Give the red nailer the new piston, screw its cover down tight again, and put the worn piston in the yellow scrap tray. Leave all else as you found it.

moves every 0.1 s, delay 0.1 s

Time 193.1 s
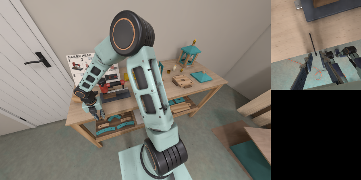C546 R436651331500600500596500529030e497519318

R500502500
hold
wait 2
R500500500500500500470
hold
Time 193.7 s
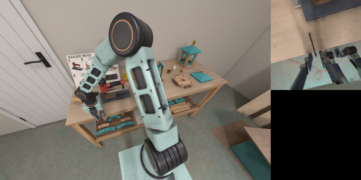C546 R436652331500600500596500529030e496520319

hold
hold
hold
hold
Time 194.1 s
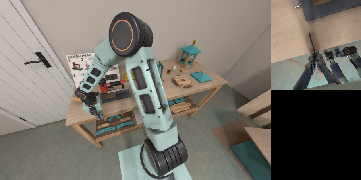C546 R436652331500600500596500529003e496520319

hold
hold
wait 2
R500492500
R500482500
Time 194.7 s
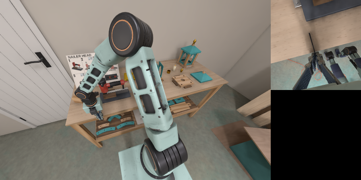C546 R436652331500600500596500529003e496520319

R500471500
R500461500
R500452500
R500446500
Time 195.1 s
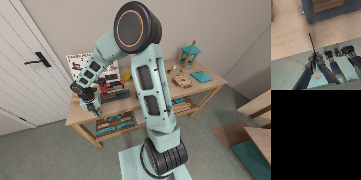C546 R436640331500600500596500529003e502515313

R500444500
R500443502
R500444506500499500500
R499446510
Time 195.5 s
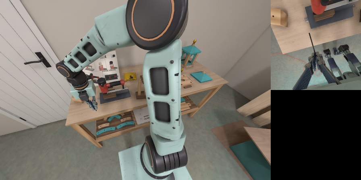C546 R436615331500600500596500529003e510507302

R499448519
R499453529
R498462540
R498473548
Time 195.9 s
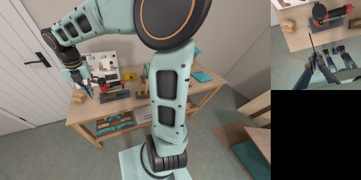C546 R436595337500600501595500530003e512506298

R498484555
R498494558500499500500
R497501559
R497504558
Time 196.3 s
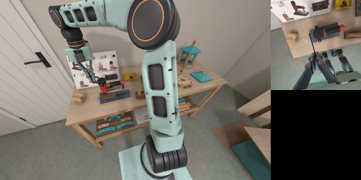C546 R435584361500600499595500530003e508513313

R497510556
R498514551
R499511530
R499504510
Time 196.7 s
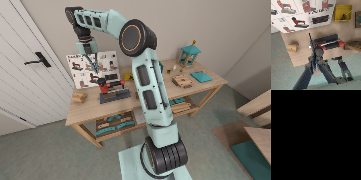C546 R434587385500600499595501531003e500526329

hold
hold
hold
hold
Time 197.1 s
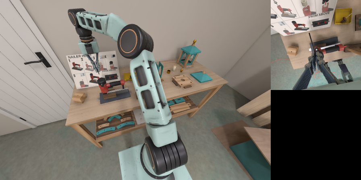C546 R434588388500600500595500531003e499528330

hold
R501508502
R502516504
R503519505
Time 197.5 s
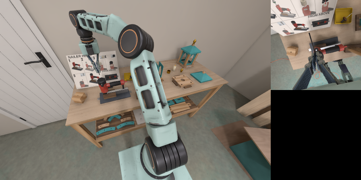C546 R434589388500600500595500531003e499528330

R502517505
R501510503
hold
hold
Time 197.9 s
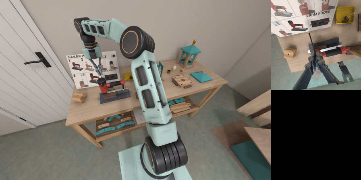C546 R435597390500600500595500531003e500529332

hold
hold
R500501500
hold
R500502500
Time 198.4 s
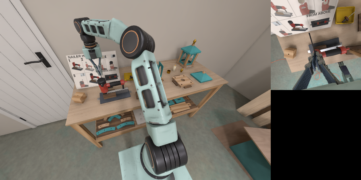C546 R435597390500600500595500531003e500529332

R500502500
R500502500
R500502500
R500502500
R500500500
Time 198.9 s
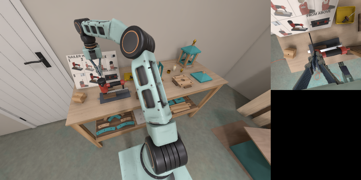C546 R435597390500600500595500531003e500529332

hold
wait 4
R499501501500507499500
R498501501500514499500
R498502500500517500500
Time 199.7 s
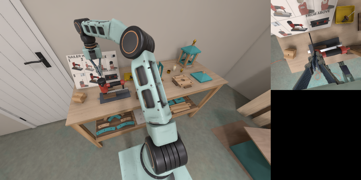C546 R435597390500600500596500526003e500530332

R499502499501517501500
R500502498500517500500
R501502498500517500500
R502501500500517500500
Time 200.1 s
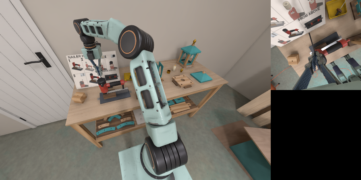C546 R434597390500600500600500501003e499529331

R503501500500517500500
R502501501500517500500
R502501502500517499500
R500501502500517499500
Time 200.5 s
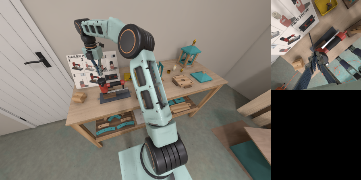C546 R435597390499600500597501475003e499527329

R499501501500517499500
R500501499500517500500
R501501498501517500500
R502501498501517500500
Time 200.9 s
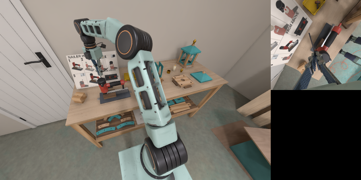C546 R435597390500600500589500454003e497527329

R503501499500517500500
R503501500499517499500
R501501500499516499500
R501501500499517499500
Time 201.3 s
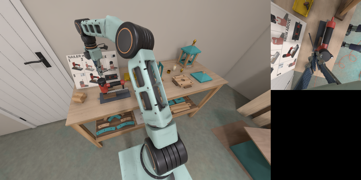C546 R435597389499600501571501430003e498525327

R501501500500517499500
R501501500500517499500
R501501500500517500500
R501501500500517500500
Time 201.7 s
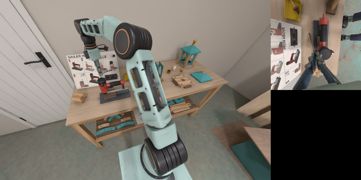C546 R435597389500600500554500416003e496525326

R501501500500517499500
R501501500500517499500
R501501500500515500500
R501502500500509500500
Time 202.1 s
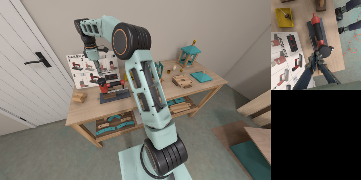C546 R435597389500600500526500403003e495525325

R501503500
hold
hold
hold
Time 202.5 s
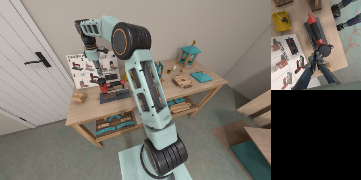C546 R435598389500600500518500402003e495525324

R501501499500524499500
R501501498500548499500
R500501498500556500500
R500501498500557500500
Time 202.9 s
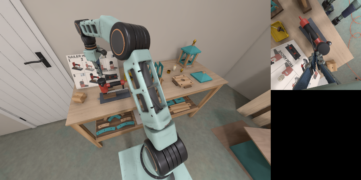C546 R435598388500600500482500402003e494524323

R499501499500557499500
R499501499500558499500
R499501499500557500500
R499501500500557500500
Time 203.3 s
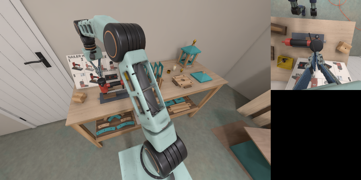C546 R435598388500600500419500442003e490523320

R499501500500558500500
R499501500500553500500
R499500500500533500500
R500500500500511499500
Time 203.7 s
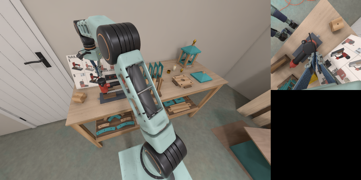C546 R434598388500600500406500534003e487523317

hold
hold
R500500501500524500500
R499501501500549500500
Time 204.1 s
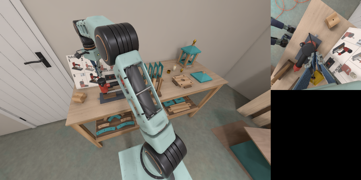C546 R434598388500600500410500543003e486523317

R499501502500557500500
R500501502500558500500
R500501502500558500500
R500500502501554499500
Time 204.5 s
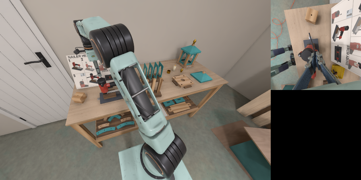C546 R433598388500600500467500594003e483524316

R500498501501533499500
R500496501
R501494500
R501495500500496500500
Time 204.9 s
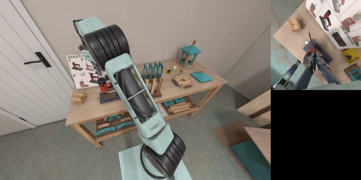C546 R433598389501600500518500598003e480525314

R500498499500476500500
R499500499500454500500
R500500498500444500500
R501500498499442500500
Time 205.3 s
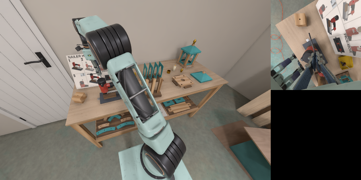C546 R434596388500600501482499598003e482524315

R501500498499443500500
R501501499500443500500
R502501499500443500500
R502500499500442500500
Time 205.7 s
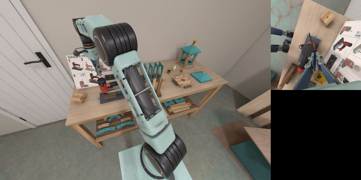C546 R434597388500600500413500549003e486523317

R502500500500442500500e511500508
R502500500500442500500
R502500501500442499500
R501500501500442499500
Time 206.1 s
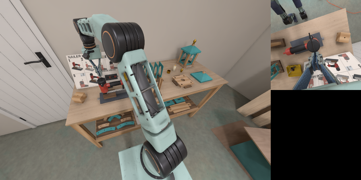C546 R435597388500600500407500464003e490523319

R501500502499442500500
R501500502499441500500
R501501502500442500500
R500501501500442500500
